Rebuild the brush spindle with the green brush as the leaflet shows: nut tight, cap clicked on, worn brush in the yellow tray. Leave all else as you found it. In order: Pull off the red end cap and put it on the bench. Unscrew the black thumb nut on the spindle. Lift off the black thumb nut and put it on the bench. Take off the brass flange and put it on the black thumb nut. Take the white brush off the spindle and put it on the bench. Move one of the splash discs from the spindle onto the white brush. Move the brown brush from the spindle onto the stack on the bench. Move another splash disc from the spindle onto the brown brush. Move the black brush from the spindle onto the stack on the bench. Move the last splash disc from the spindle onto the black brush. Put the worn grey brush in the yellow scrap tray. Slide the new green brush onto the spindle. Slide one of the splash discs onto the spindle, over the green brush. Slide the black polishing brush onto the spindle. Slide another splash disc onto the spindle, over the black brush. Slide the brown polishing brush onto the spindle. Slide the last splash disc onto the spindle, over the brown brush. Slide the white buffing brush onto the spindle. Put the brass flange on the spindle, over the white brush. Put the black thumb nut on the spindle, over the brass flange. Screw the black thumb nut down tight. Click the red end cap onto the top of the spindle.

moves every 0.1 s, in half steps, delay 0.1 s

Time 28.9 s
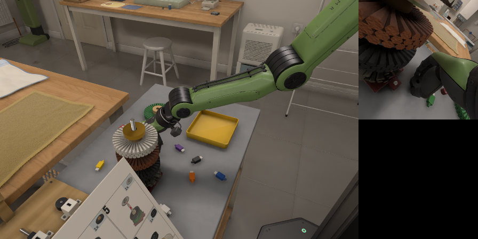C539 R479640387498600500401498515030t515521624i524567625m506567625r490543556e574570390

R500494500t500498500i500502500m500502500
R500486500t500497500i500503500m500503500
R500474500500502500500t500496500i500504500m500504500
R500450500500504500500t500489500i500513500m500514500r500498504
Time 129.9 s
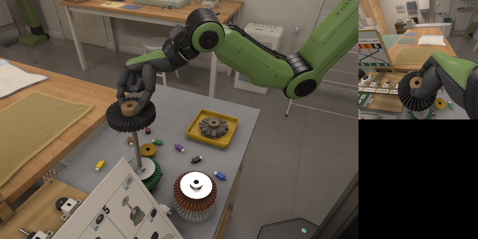C539 R477574361464580452419498559022t515520624i515568626m507545563r490544555e578572385

R500518500502498501500
R500528500
R501534498
R501538498499498502500
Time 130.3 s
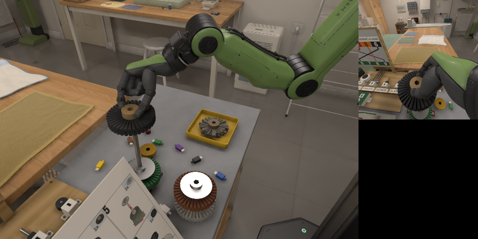C539 R477578361464580453419498558022t515520624i516568626m507545563r490544555e580573386

R500540500
R500538500
R502540501
R500554500500498500500
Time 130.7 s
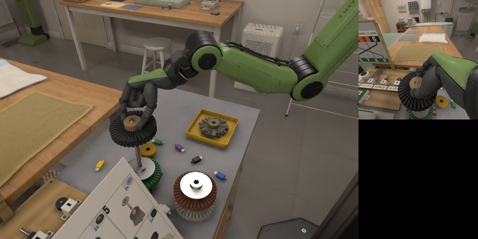C539 R477586361464580452418497557022t515519624i516568626m507545563r490544555e583575386

R500570500
R500584500500498500500
R500588500502496501500
R500582500
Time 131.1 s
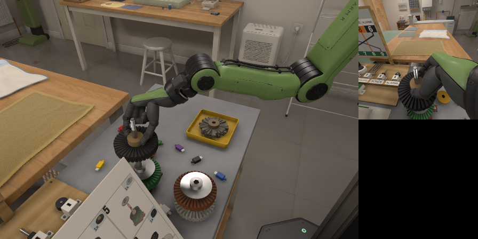C539 R477600361465580451417498556022t515519624i516568625m507545563r490544555e586576386

R500570500
R500550500500500500500
R500528500
R500512500
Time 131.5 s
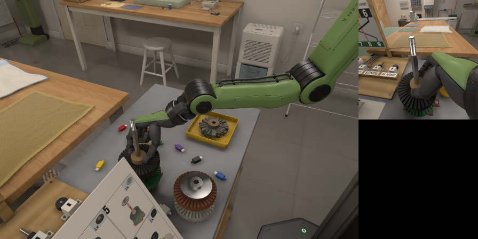C539 R477616361466580451416497554022t515520624i516568626m507545563r490544555e587576385

hold
hold
R500498500t502510499i501489498
Rt500504500i500496500
R500496500500500500500t500499500i500501500
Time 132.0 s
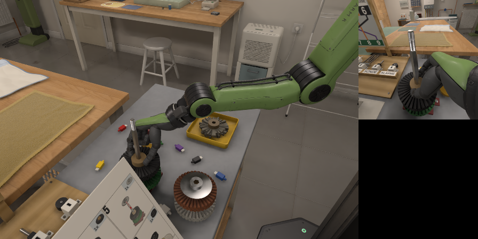C539 R477617361466580451416497554022t515519624i516568626m507545563r490544555e587576385

R500494500t500498500i500502500
R500486500t500497499i500503499
R503476503t500496500i500504500
R512472515500504500500t500493500i500511500m500499505r500498504
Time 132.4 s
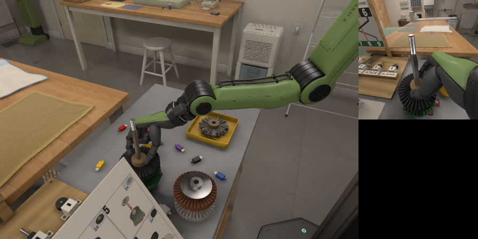C539 R477615361465580451416497555026t514517624i515571626m507545563r490544555e587576385

R520470528500506500500t501496500m500499506r500497506
R527476533500506500500m500500506r500498507
R534486529500506500500m499500506r500499506
R549492511497502501500m499500505r500499504
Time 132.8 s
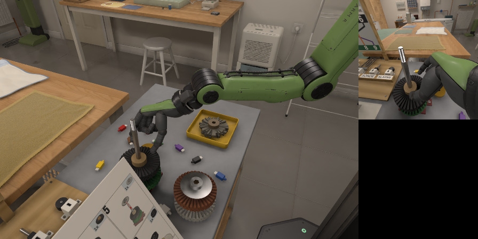C539 R483609367463580453419497558036t515512624i515581626m507544570r490541563e593577391

R563496490497498503500m500500504r500500503
R578500460494492504500m500500502
R585504435492488504500r500500501
R585510422492486504500
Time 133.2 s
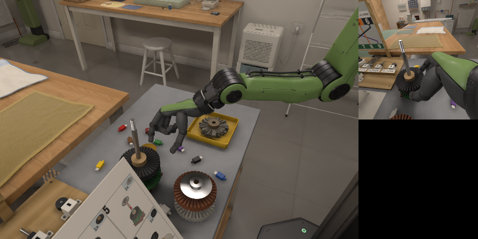C539 R498609361464577448416497554036t515512624i515581626m506544574r490541566e608580389

R579514420492486504500
R566520428492490504500
R552526444494492504500
R532532465
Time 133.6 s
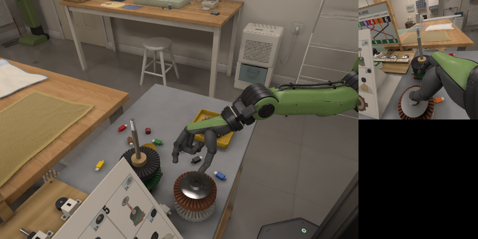C539 R513612346466574442412497548036t515512624i515581626m506544574r490540566e623580379

R512530483
R502518494
R499508497
hold
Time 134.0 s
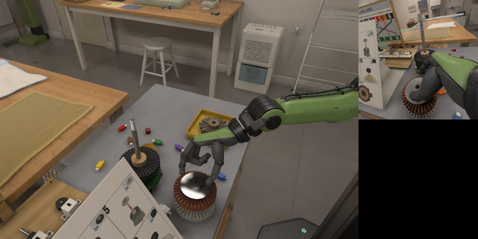C539 R514617344466573441412497547036t515512624i515581626m506544574r490540566e625580377

hold
R501504498506496496500t500505501i500496500
R499508496513490492500i500495500
R499510496513490492500t500505500
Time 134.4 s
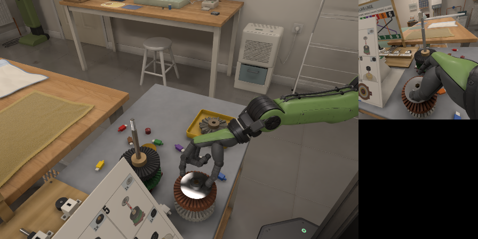C539 R514617344469576442411497545033t515514624i515580626m506544574r490540566e624580377

R501512496510492495500t500504500i500494500
R503512499t500504500i500494500
R503510499t500504500i500494500
R500508500t499504500i499494500
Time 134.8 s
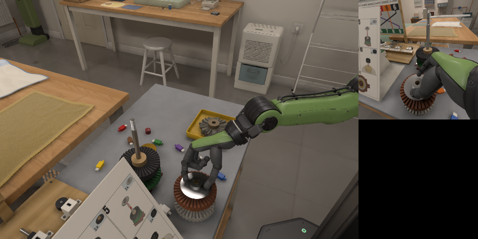C539 R515620344474580446409497541024t516519625i516573626m506544574r490540566e622580376

Rt499504500i499494500
R500500500t500504500i500493500
Rt499505500
Rt500502500i500498499
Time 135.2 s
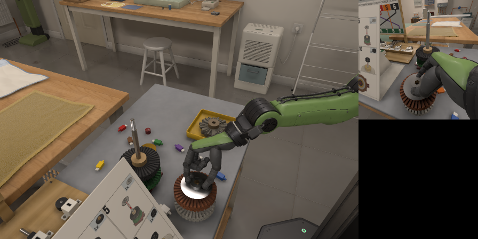C539 R515621344474580446409497541017t515523625i515567626m506544574r490540566e622580376

Rt500505499i501493498
Rt500509498i501489497m500500497r500500497
Rt501513497i502486496
Rm500500497r500500497
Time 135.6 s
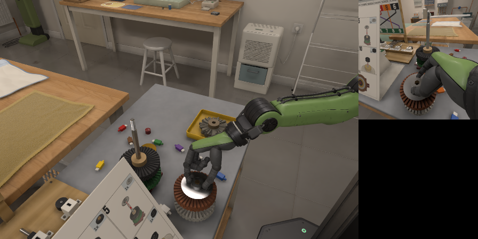C539 R515621344474580446409497541016t515524625i515565626m506544572r490540565e622580376

Rm500500497r500500497
Rt501512497m500500497r500500497
R500498500t500508498i501491498m500500497r500500497
R500494500t500505499i500494499m500500497r500500497
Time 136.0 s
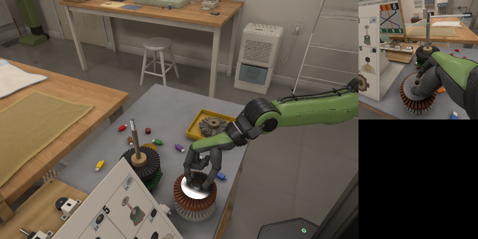C539 R515621344474580446409497541016t515524624i515565625m506544568r490540560e623580376

R500484500t500506499m500500497r500501498
R500470500
R498444499m500500499r500501500
R496420501
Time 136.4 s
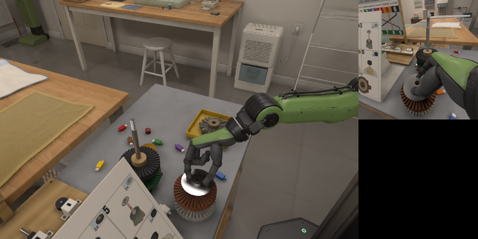C539 R515616344474580446409498541016t515523624i515565626m506544566r490541558e623580376

R488400504
R480392508t501506499m500500501r500500501
R463394514499504497500t501507499i501493498
R445400523499508497500t501508498i501492498
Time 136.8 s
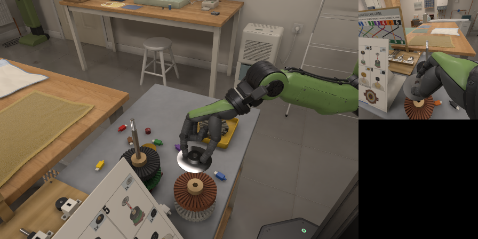C539 R512595345473580446409498541016t515523624i515565626m506544566r490541559e618581376

R427410532499512497500t501507499i501493499
R419422537499516497500t501506499i501494499
R416438540499518497500
R418454539500516500500
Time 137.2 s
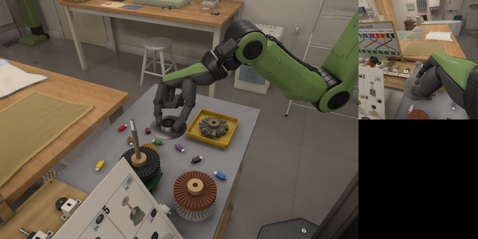C539 R496577352470580448414500550016t515524624i515566626m506544566r490541559e597579380

R424478535500514500500
R433498534500512500500t501507499i501492498
R448514526500508500500t501508498i501491497m500500499r500501499
R466524518499506502500t501510498i501490497m500501498r500501498
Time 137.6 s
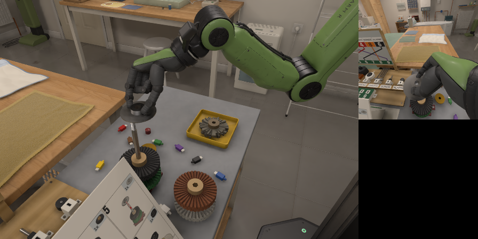C539 R480574359465580451419501558016t515523624i515565626m506544566r490541559e581574384

R485526512t501511498i501490497
R496522505t501510498i501491498m500501498r500501498
R501512503t501506499i501495499m500500499
Rm500499501r500500501
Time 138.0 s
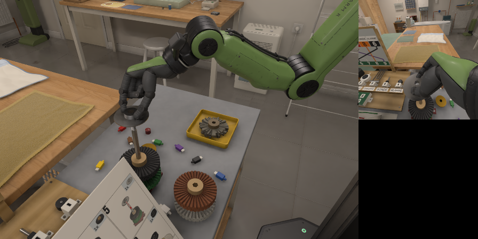C539 R477579361464579451420500560017t515524624i515565626m506545564r490543557e580573385

R500500500m500499502r500499502
hold
R500502500
R500508500
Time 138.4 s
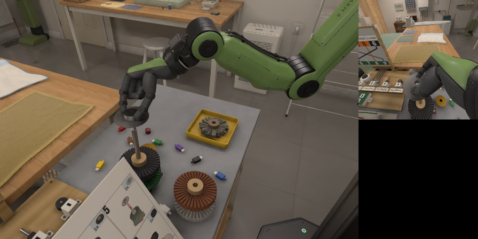C539 R477579361464579451420500560016t516523624i515566626m507544565r490542559e580573386

R500520500502498501500
R500530500
R500536500
R500540500
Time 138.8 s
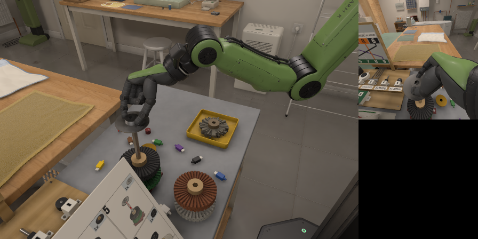C539 R477584361464580451419499559016t516523624i515566626m507544565r490542559e581574386

R502540501500498500500
R502540501
R500542500
R500558500500498500500
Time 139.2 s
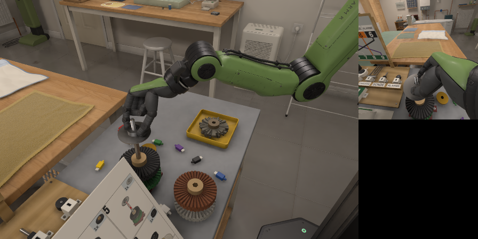C539 R477593361465580451419500558016t516523624i515566626m507544565r490542559e585575386

R500574500
R500580500500498500500
R500574500500498500500t500507499i500493498m500500501
R502552501t500506499
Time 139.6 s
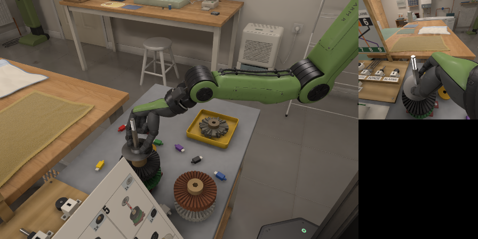C539 R477609361466580450418500557016t516523624i515566626m507544566r490542559e587576385

R502530501
R500512500t501506499m500500501
R500504500
hold
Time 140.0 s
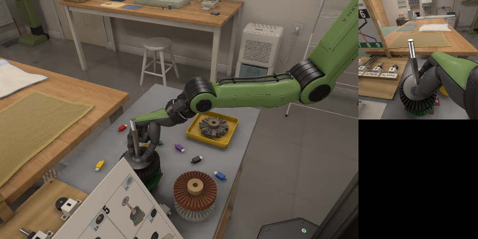C539 R477613361466580450417500556016t515524624i515566626m507544567r490542559e587576385

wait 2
R500500500t500504499i500495499
R500498500t500502500i500498500
R500496500t500499500i500501500
R500494500t500498500i500502500
R500486500t500497500i500503500
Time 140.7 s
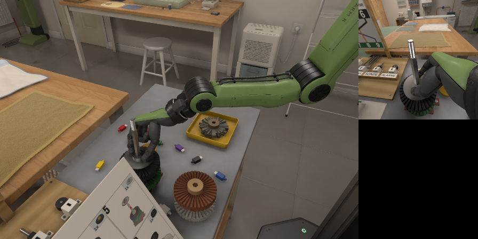C539 R477613361466580450417500556018t515522625i515567626m507544567r490542559e587576385

R501476503t500496500i500504500
R512470515500504500500t500489500i500513500m500500502r500499503
R522470529500506500500t500487500i500516500r500499505
R528478533500506500500t500491500m500500506r500499505
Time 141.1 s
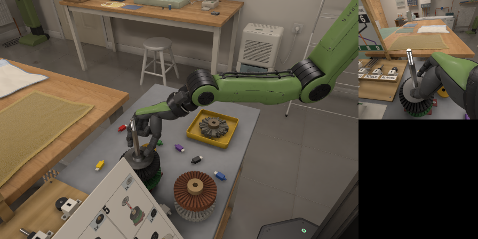C539 R479608363465580451419500558030t515515625i515576626m507544568r490541560e588576386

R534486529500506500500r500499504
R549494511499500502500m500500504
R564502487499496504500
R579512458497490503500r500500501
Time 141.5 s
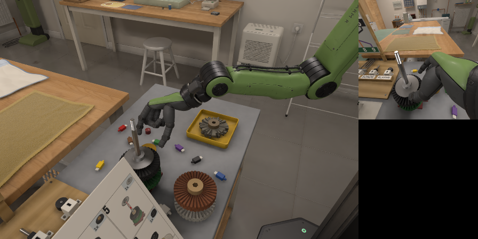C539 R487606367463579452420499560041t515508625i515585626m507544573r490540565e596578392

R585518433494484504500
R583524421494484504500
R577528419494484504500m500500501
R563538429496488505500
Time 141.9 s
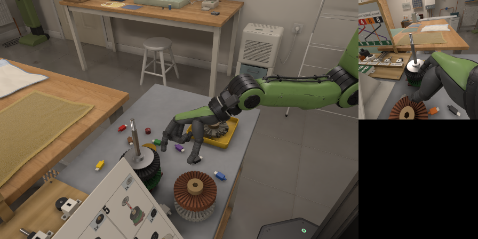C539 R505609354466576445414498551041t515508625i515585626m507544574r490540566e613581386

R550546443497492503500
R529544466497496501500
R512538485
R504524495
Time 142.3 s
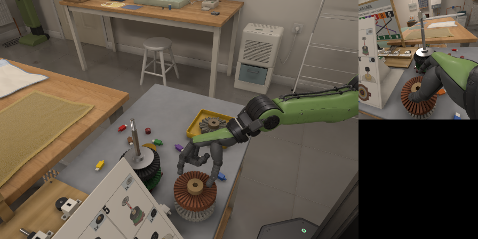C539 R514618345467574442412498547041t515508625i515585626m507544575r490540566e624580377

R501508498500500500500
hold
hold
R499502497508494496500t500504500i500497500
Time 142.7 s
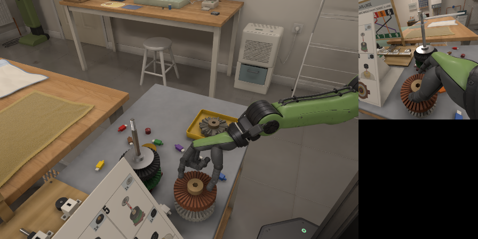C539 R514620344467574442411498546041t515508625i515585626m507544575r490540566e624580377

R496504499517488493500
R494504498520486492500t500504500
R496504499518486491500t500503500i500497500
R501508498513490494500t499503500i500496500
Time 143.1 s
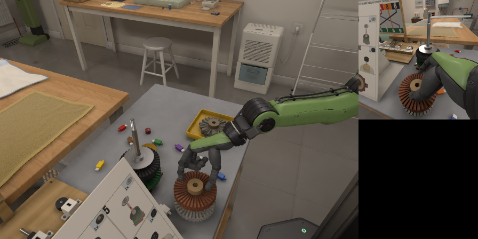C539 R514622344477583449407497537035t515513625i515582626m507544575r490540566e620581376

R503510499t500503500
R503512499503498499500t500504500i500495500
R501510498503498499500i500494500
R501506498t500504500i500494500
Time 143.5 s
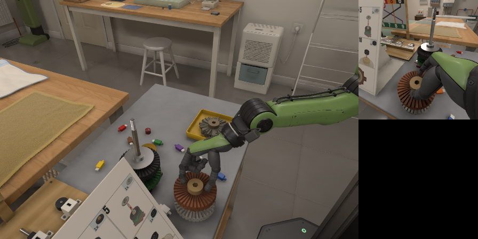C539 R514624344479585451406497535029t515516625i515577626m507544575r490540566e620581376

Rt500504500i500493500
Rt500504500i500493500
R500500500t500504500i500492500
Rt500502500i500495499
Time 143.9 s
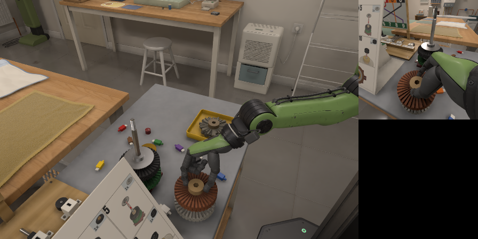C539 R514624344480585451406497534023t515519625i515571626m507544575r490540566e620581376

Rt500508499i501491498m500500498r500500499
Rt501513497i502487496m500500497r500500497
Rt501515497i502487496m500500497
Rt501516496i502485496m500500497r500500497
R500498500t501516497m500500497r500500497
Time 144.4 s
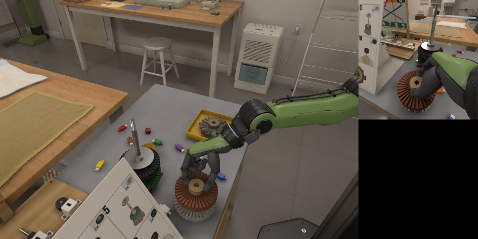C539 R514624344480585451406497535021t515520624i515569625m507544571r490540563e620581376

R500494500t501515497m500500497
R500480500m500500497r500500497
R500464500
R500436500m500500497r500501497
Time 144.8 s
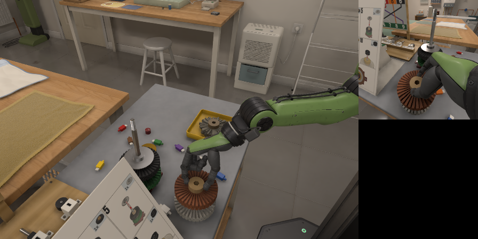C539 R514620344480585451406497535021t515520624i515569625m507544567r490540559e620581376

R498410499500498500500
R490390503m500500497r500501498
R481382506501500498500
R468384512501504498500m500501498r500501499
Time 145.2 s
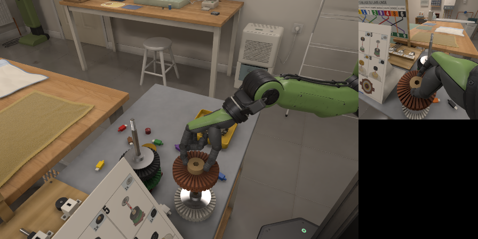C539 R513599345480585451406497534021t515520624i515569625m507544564r490542557e615581375

R453388519499508497500
R435396528499512497500
R422406534500516500500
R416422538500518500500
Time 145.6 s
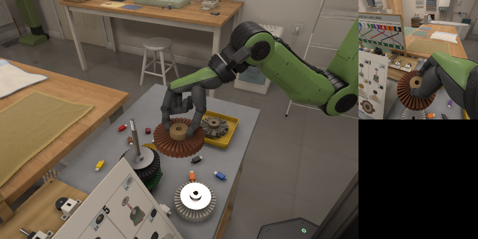C539 R499576350477585452409498542022t515520624i515569625m507545563r490542556e593578378

R416438540501518498500
R421464538501516498500
R429492534500514500500
R443514529499510502500
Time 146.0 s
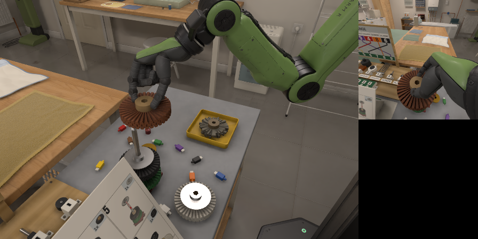C539 R484568357473585455414500551022t515520624i515569625m507545563r490542556e578573381

R460524522499506502500
R481526512
R496522505
R501514503
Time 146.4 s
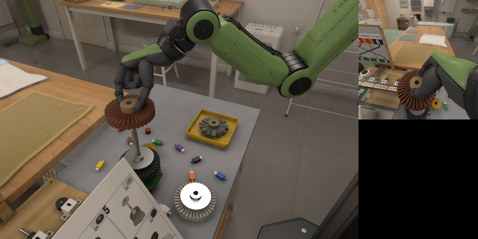C539 R477573361471585456416499555022t515520624i515569625m507545563r490542556e574570384

R502504501500500500500
hold
R500500500
R500502500
R500510500
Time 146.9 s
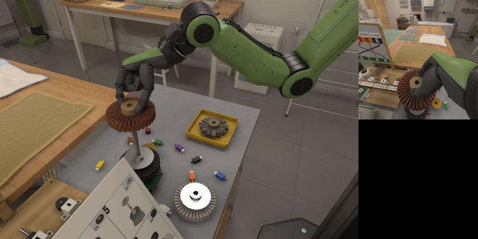C539 R477574361470585456416499555022t515520624i515569625m507545563r490542556e575571384

R502518501498502499500
R502528501
R500532500
R500538500
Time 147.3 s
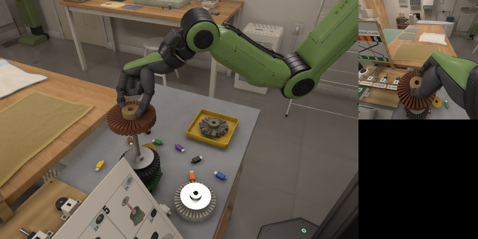C539 R477579361471585456417500556022t515520624i515569625m507545563r490542556e577572384

R500540500499498502500
R500538500
R500536500
R500550500500498500500
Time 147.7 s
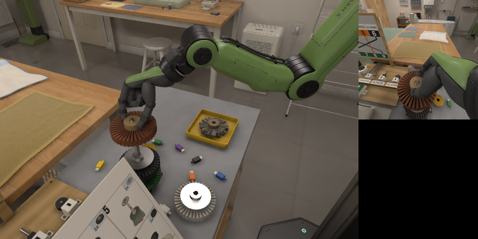C539 R477586361470584455416500555022t515520624i515569625m507545563r490542556e580573385

R500564500503496499500
R500570500
R500566500502498501500
R500548500
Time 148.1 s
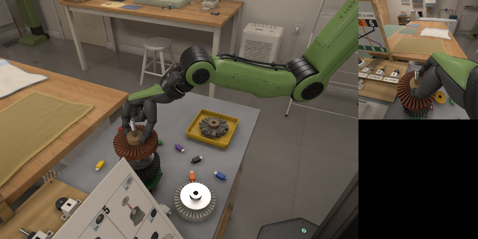C539 R477599361472585455415500553022t515520624i515569625m507545563r490542556e583575385

R500526500
R500510500500500500500
hold
hold
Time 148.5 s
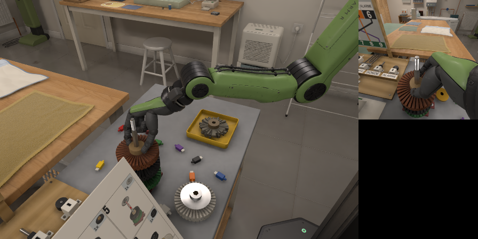C539 R477606361472585455415499552022t515520624i515569625m507545563r490542556e584575384

Rt500508499i501493499
Rt499500500i500499500
R500498500t500498500i500501500
R500496500t500497500i500503500
R500486500t500497500i500504500
R501476503t500493500i500509500m500499503r500499502
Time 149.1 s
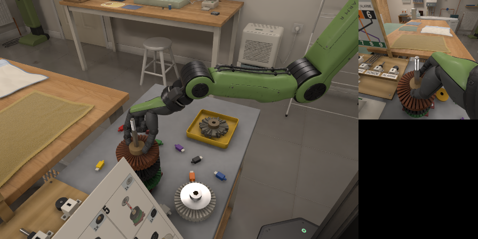C539 R477605361472585455415499552025t515518624i514571626m507545563r490542556e584575385

R512470515500504500500i500509500m500499506r500499505
R522470527500508500500t501497500r500498506
R528476533500508500500m499500506r500499506
R534484529499508502500m499500505r500499505
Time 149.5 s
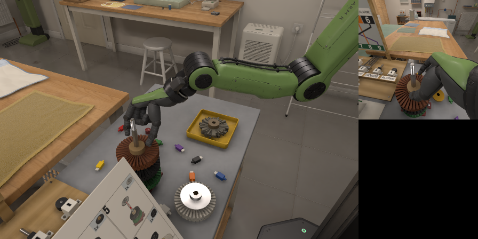C539 R479600364470585456416499555036t515511625i514580626m507544568r490541561e585575387

R549490511497504503500m500500504
R566492487494498504500
R581494457492492506500m500500501
R585500433491486507500m500500501
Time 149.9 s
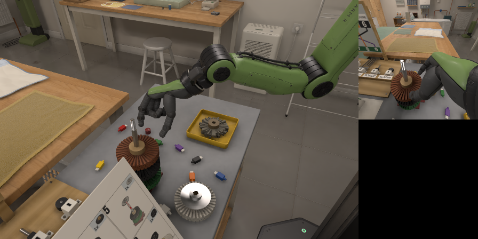C539 R491596366467583454418499557035t515512625i514581626m506544573r490540566e600579391

R582512425491484507500
R573528426491484507500
R558552438492488506500
R543570451494492504500
